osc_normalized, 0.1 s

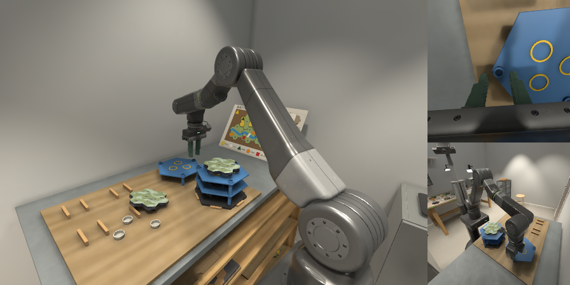R 710 -133 98, 0 1 -100, -12 99 1, 33. Base. Camera -3 402 458, 70 -64 -32, -66 -75 5

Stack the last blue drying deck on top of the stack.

[0.001, 0.002, -0.047, 0.000, 0.000, 0.000, 0.41, 0.000, 0.000, 0.000]
